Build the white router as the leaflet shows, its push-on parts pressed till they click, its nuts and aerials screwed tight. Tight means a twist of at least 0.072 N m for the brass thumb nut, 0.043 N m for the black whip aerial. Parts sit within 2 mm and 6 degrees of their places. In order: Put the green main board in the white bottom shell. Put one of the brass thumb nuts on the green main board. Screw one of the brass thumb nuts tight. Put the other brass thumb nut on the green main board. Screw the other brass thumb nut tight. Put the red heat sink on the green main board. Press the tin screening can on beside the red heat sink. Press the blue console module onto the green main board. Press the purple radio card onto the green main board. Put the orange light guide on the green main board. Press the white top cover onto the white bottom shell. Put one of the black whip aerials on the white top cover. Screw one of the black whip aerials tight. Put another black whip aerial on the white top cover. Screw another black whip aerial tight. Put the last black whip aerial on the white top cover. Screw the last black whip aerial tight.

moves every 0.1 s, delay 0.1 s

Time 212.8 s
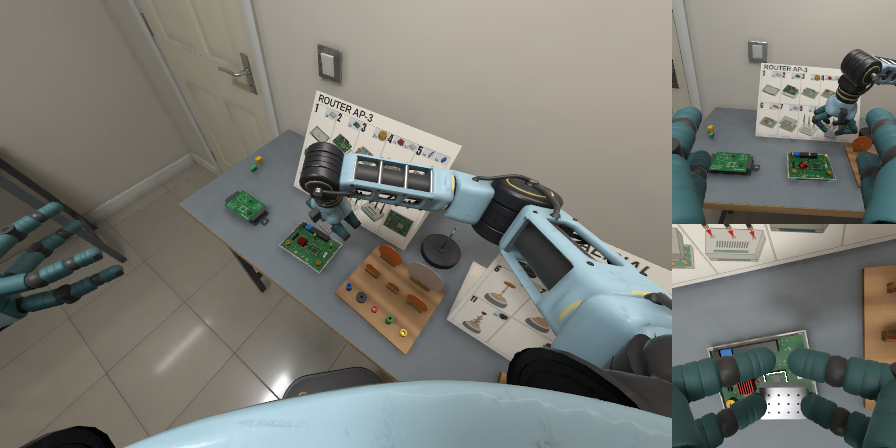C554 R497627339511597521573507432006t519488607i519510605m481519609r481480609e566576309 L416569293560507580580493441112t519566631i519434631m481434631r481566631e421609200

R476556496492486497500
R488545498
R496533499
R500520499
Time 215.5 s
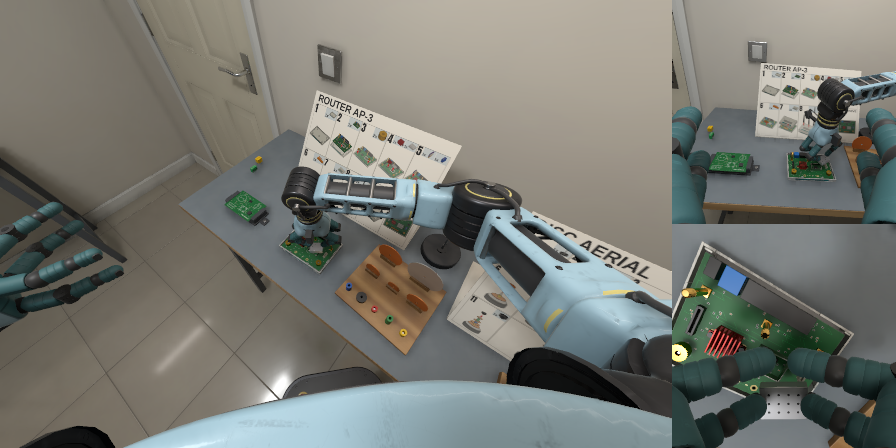C554 R489640336506599508599493512006t519488607i519510605m481519609r481480609e558576309 L416569293560507580580493440112t519566631i519434631m481434631r481566631e421609200

R495498492490425502500
R495499493491425503500
R495499493492425505500
R495499493493425506500
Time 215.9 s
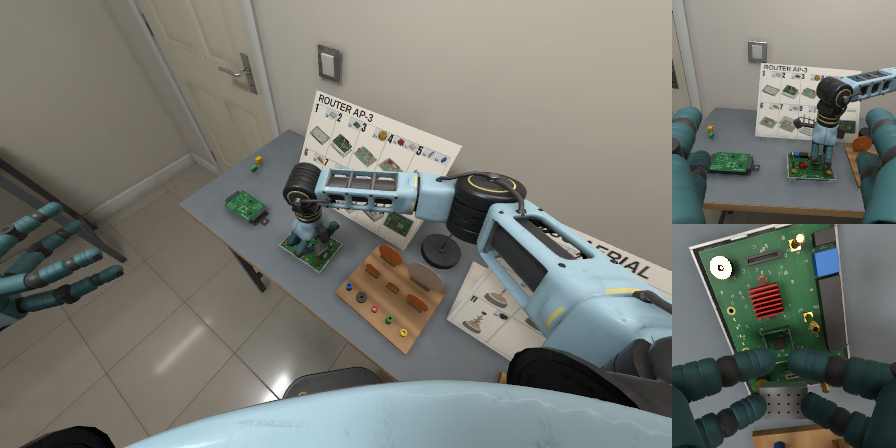C554 R487640334501600500560499580006t519488607i519510605m481519609r481481609e558573310 L416569293560507580580493440112t519566631i519434631m481434631r481566631e421609200

R495500492494424508500
R495501492495424509500
R495502492496424511500
R495504492498425512500
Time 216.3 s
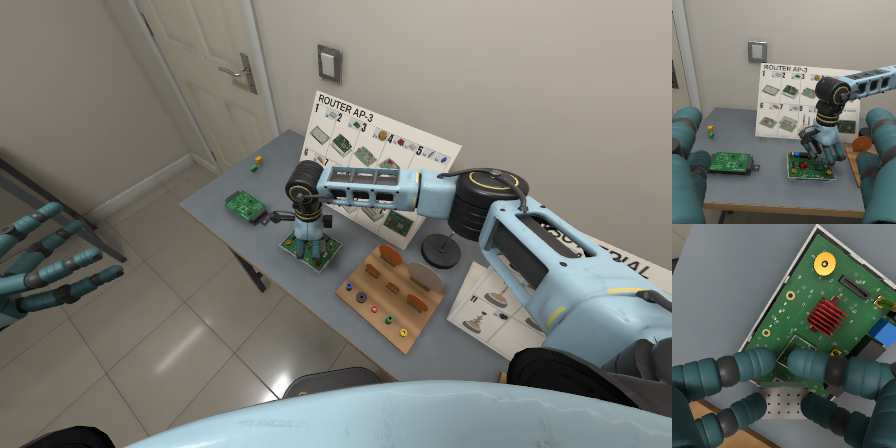C554 R484640332495600492483507598006t519488607i519510605m481519609r481481609e559572311 L416569293560507580580493440112t519566631i519434631m481434631r481566631e421609200

R495507493499428513500
R496512494499441512500
R498515496499458509500
R499512498500476506500
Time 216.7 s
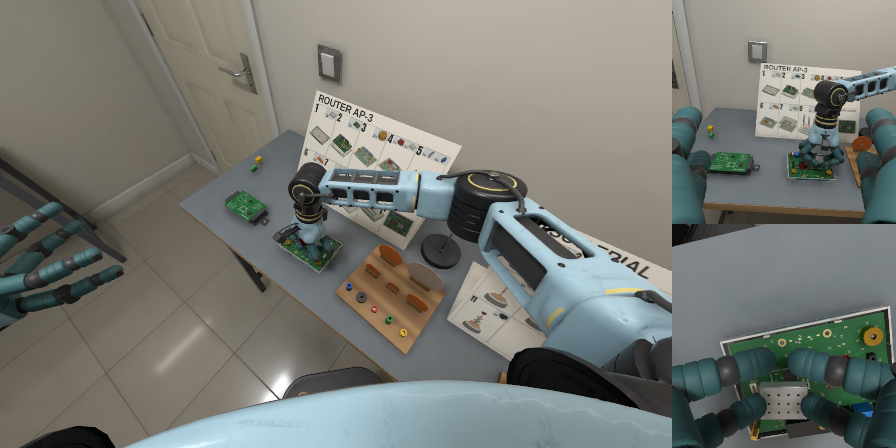C554 R483643330490598485425502566006t519488607i519510605m481519609r481481609e558574310 L416569293560507580580493440112t519566631i519434631m481434631r481566631e421609200

hold
R501503499
hold
hold
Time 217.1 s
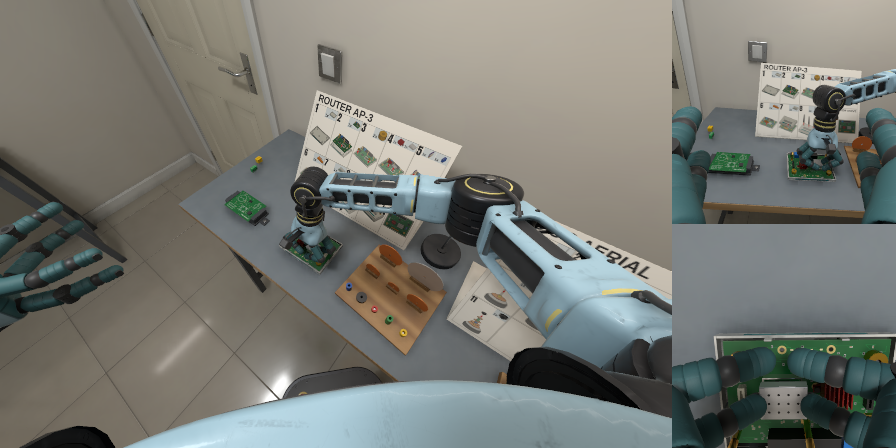C554 R483645330489598485419500558006t519488607i519510605m481519609r481481609e558575310 L416569293560507580580493440112t519566631i519434631m481434631r481566631e421609200

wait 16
R502501499
R502502499
R502504499
R502505499
R502506499
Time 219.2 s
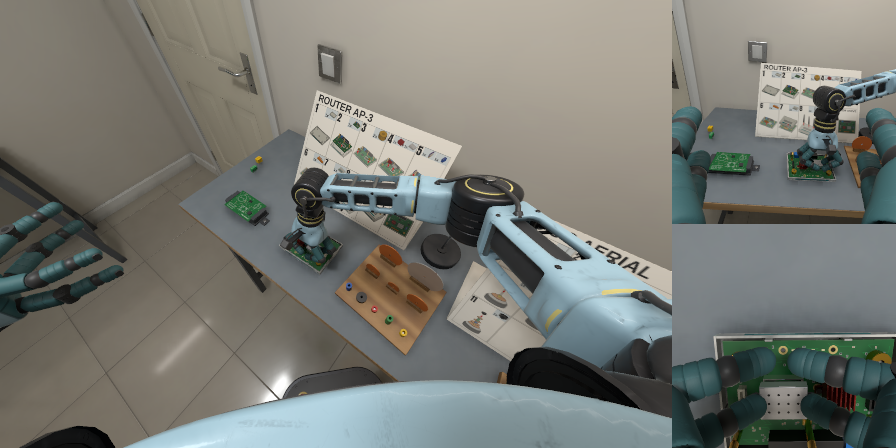C554 R483646330489598485419500558006t519488607i519510605m481519609r481481609e558575310 L416569293560507580580493440112t519566631i519434631m481434631r481566631e421609200

R501506499500499500500
R501506499
R501506499
R501507500
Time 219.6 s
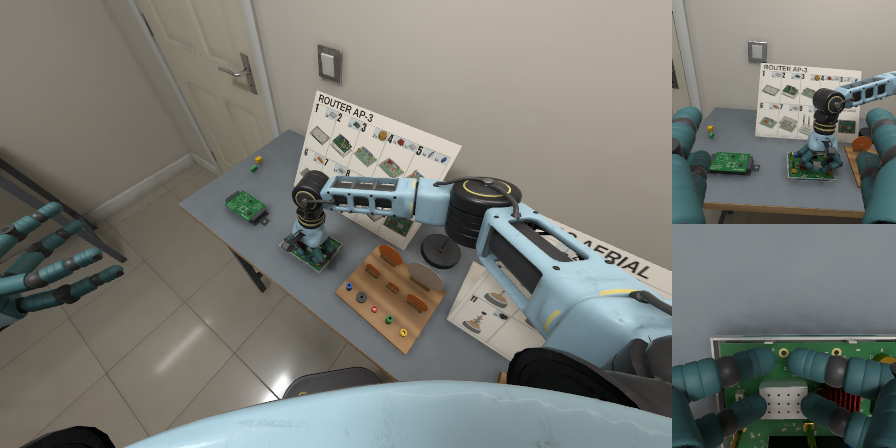C554 R483648330489598484418500558006t519488607i519510605m481519609r481481609e558576309 L416569293560507580580493440112t519566631i519434631m481434631r481566631e421609200

R501507500
R501508499
R502510499
R502512500
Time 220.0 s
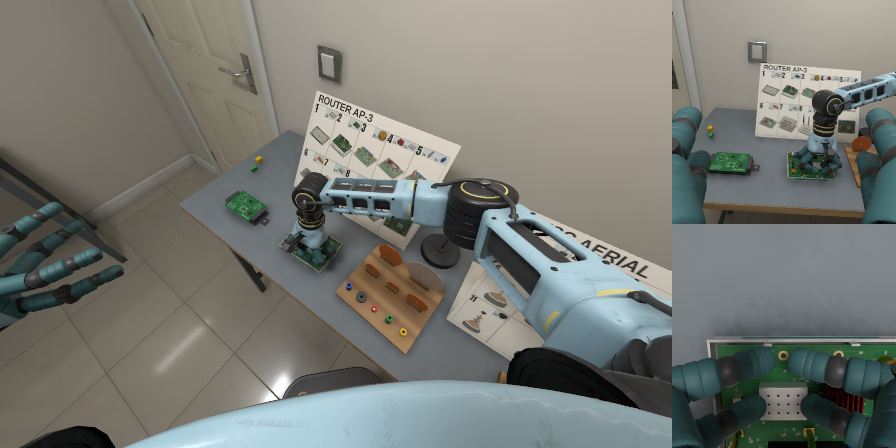C554 R483649330489598485418500558006t519488607i519510605m481519608r481480608e557576310 L416569294560507580580493440112t519566631i519434631m481434631r481566631e421609200

R502514500
hold
R502512500m500492498
R502505500
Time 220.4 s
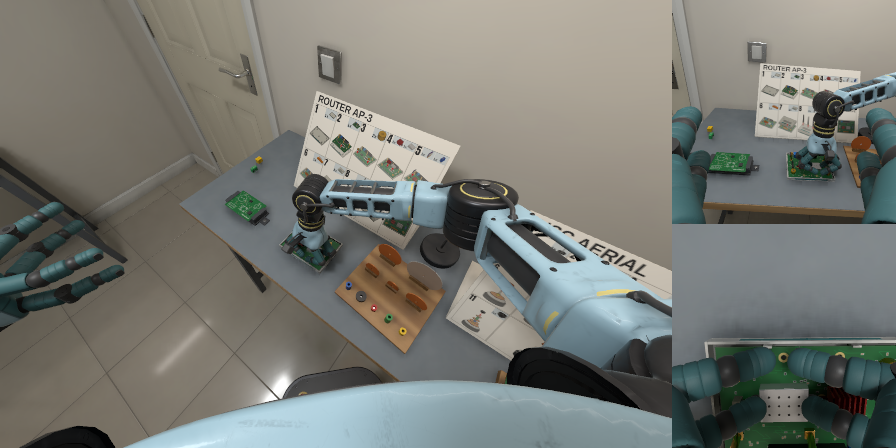C554 R482650331489598487419498558006t519488607i519510605m481519607r481481607e557577311 L416569294560507580580493440112t519566631i519434631m481434631r481566631e421610201

R502499500r500507499
R502497500
R502496500
R502496500
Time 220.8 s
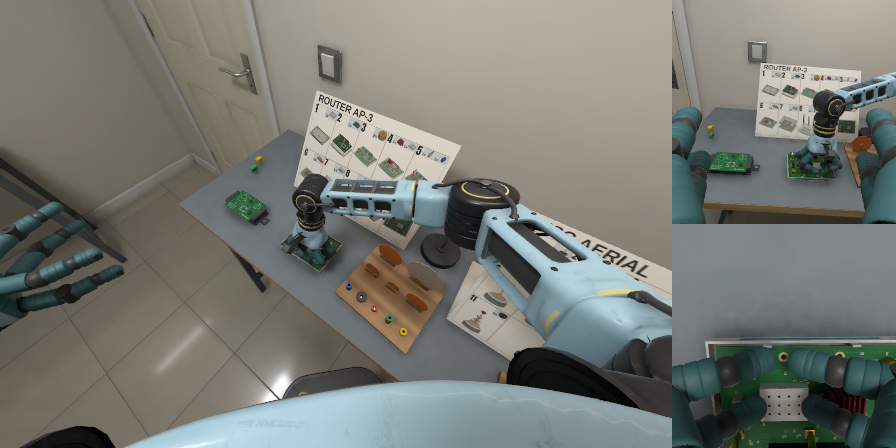C554 R483649330489598486418499558006t519488607i519510605m481519608r481481608e558576310 L416569294560507580580493440112t519566631i519434631m481434631r481566631e421609200

hold
Rr500508496
hold
hold
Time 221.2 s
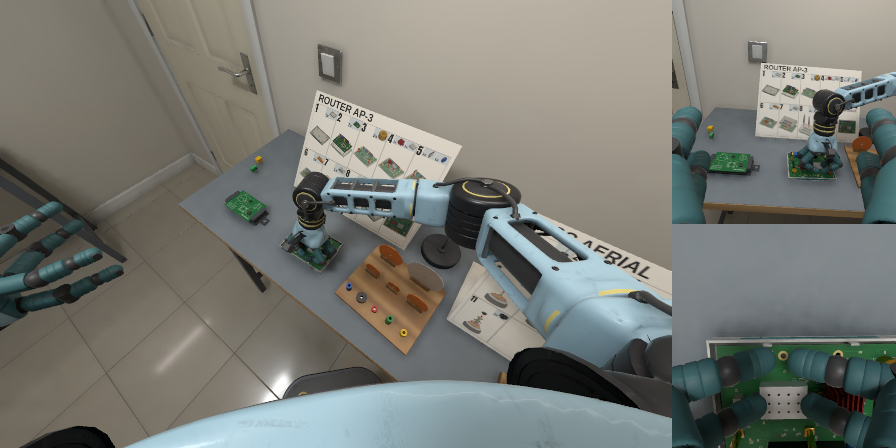C554 R483648330489598484418500558006t519488607i519510605m481519610r481481609e558576309 L416569293560507580580493440112t519566631i519434631m481434631r481566631e421609200

Rm500492495
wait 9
R501500499
R501502499
R501504499
R501506499
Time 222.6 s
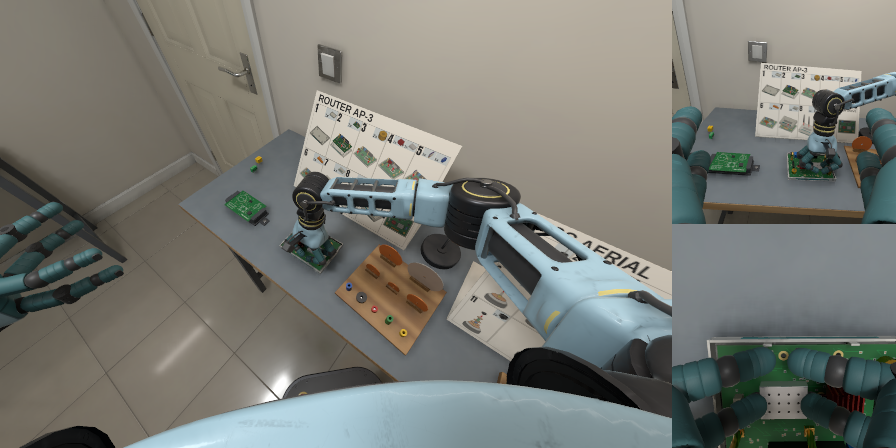C554 R483649330489598484418500558006t519488607i519510605m481519609r481481610e558576309 L416569293560507580580493440112t519566631i519434631m481434631r481566631e421609200

R501508499
R501510499
R501512499
R501514499
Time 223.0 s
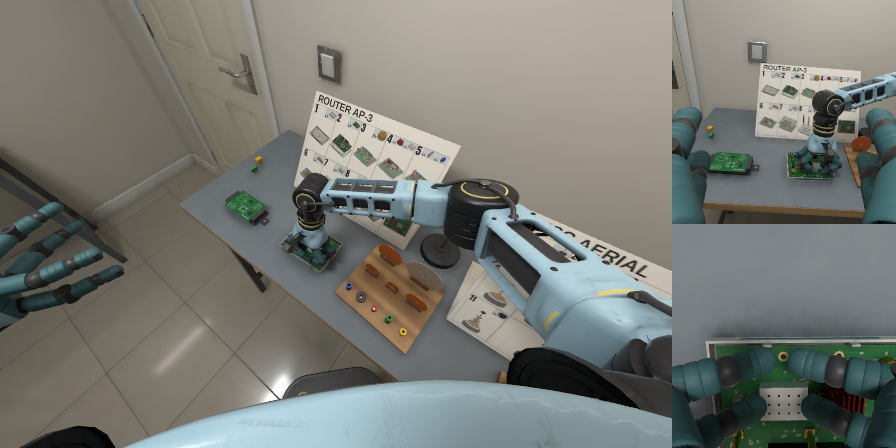C554 R483649331489598486418499558006t519488607i519510605m481519608r481481608e557576310 L416569294560507580580493440112t519566631i519434631m481434631r481566631e421610201

R501516499
R501517499m500492498
R501517500
R501515500r500507499
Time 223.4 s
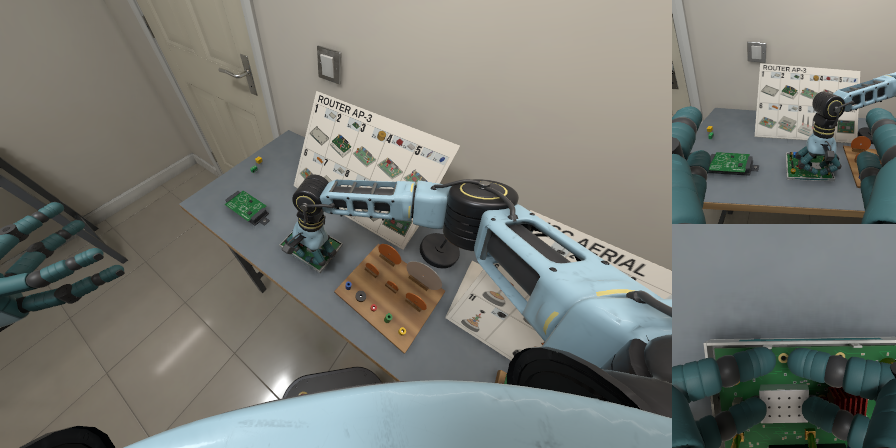C554 R482650331488599487419498558006t519488607i519510605m481519606r481481606e557577311 L416569294560507580580494440112t519566631i519434631m481434631r481566631e420610201

R501507500m500492499
R501499500
R501496500
R501495499
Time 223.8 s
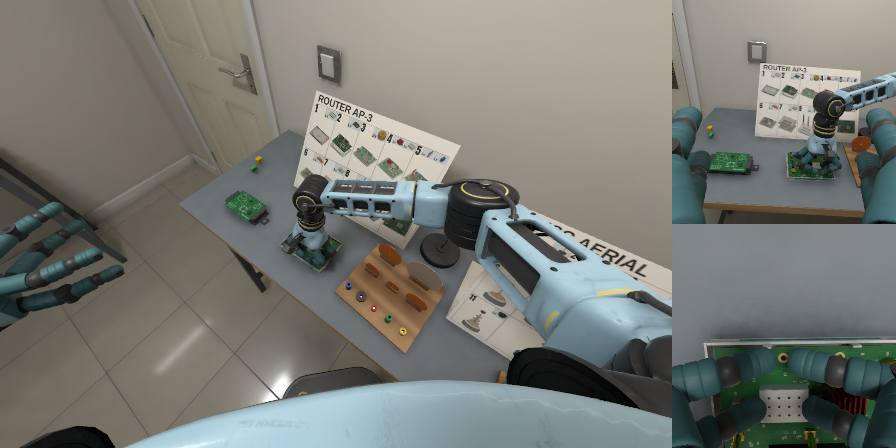C554 R483649330489598486419499558006t519488607i519510605m481519608r481480607e558576310 L416569294560507580580493440112t519566631i519434631m481434631r481566631e421609200

R501496499
Rr500508497
Rr500508496
R501498499
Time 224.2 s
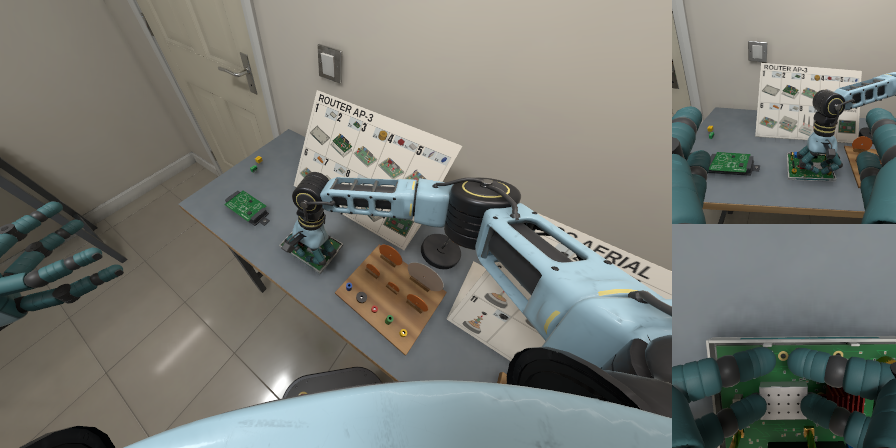C554 R483648330489598485418500558006t519488607i519510605m481519609r481481609e558576309 L416569293560507580580493440112t519566631i519434631m481434631r481566631e421609200

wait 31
R501500499
R501501499i500501501
Rt500498501i500503502m500495497r500505497
R501501499t500494502i500508503m500499499r500501499
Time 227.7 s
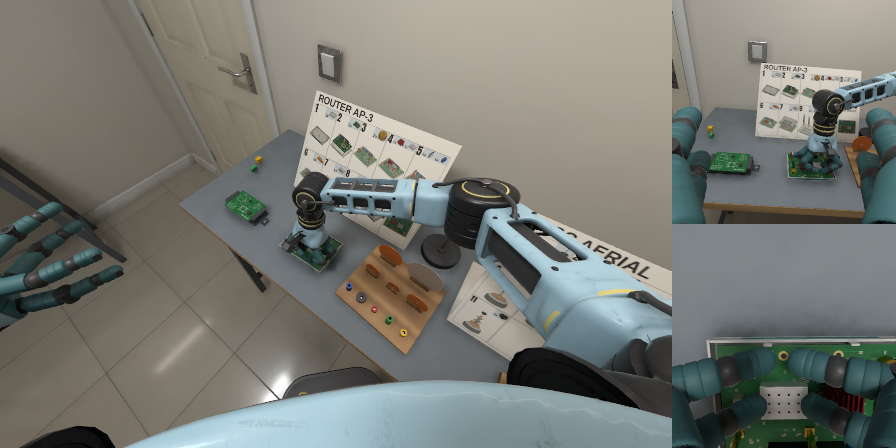C554 R483649330489598484418500558006t519488607i519510606m481519609r481481609e558576309 L416569293560507580580493440112t519566631i519434631m481434631r481566631e421609200

Rt500492502i500510503m500502500r500498500
Rt500493502m500503500
Rt500496501i500506501
Ri500503501m500503500
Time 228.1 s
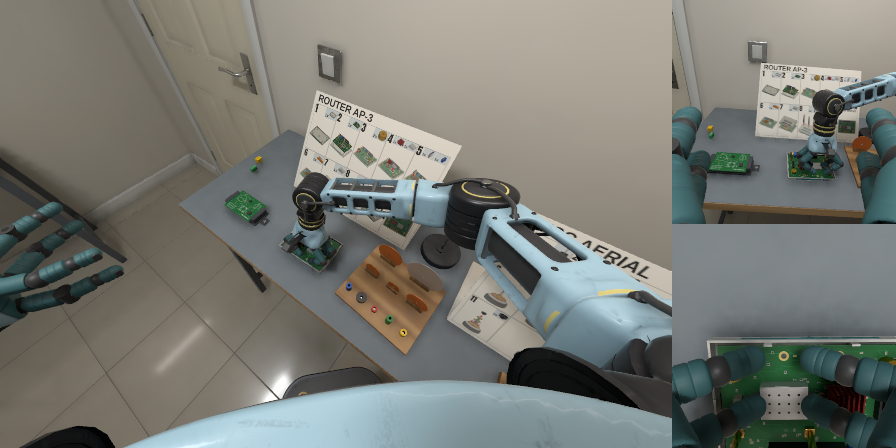C554 R483649330489598485418500558023t519480609i519519609m481519609r481479609e558576309 L416569293560507580580493440112t519566631i519434631m481434631r481566631e421609200

hold
R501497500500501500500m500503501
R502485500501504499500m500503501
R506469500504510499500t500505500i500495500m500497501r500505500e514490504
R518451500511524500500
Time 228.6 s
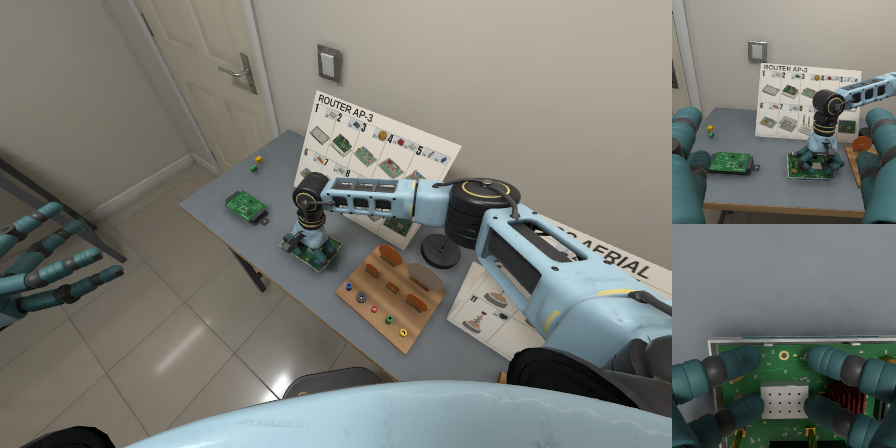C554 R483647330489598485420500560026t519479609i519521609m481522609r481479609e559575310 L416569293560507580580493440112t519566631i519434631m481434631r481566631e421609200

R533440500518538502500t500505500i500495500m500495500r500505500
R549438501522551506500t500503500i500496500m500495500r500504500
R559442502521560511500t500502499i500497499m500498499r500502499
R564449503515564513500t500501500i500498500m500497500r500502500
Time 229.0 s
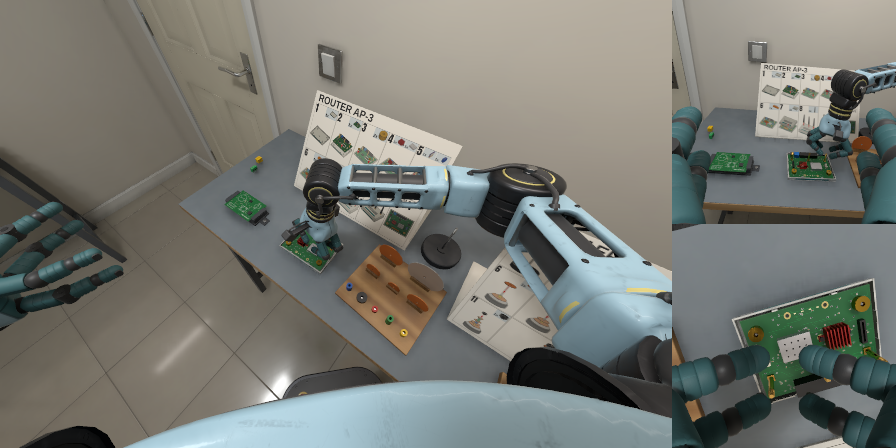C554 R493630331485599509449485585015t519485609i519516609m481516609r481484609e579567309 L416569293560507580580493440112t519566631i519434631m481434631r481566631e421609200

R565455504508565515500t500502499i500498499m500498499r500503499
R563460505501565514500t500500501i500499500m500499500r500501500
R562463506496565514500
R560464506493565514500i500501501m500500501
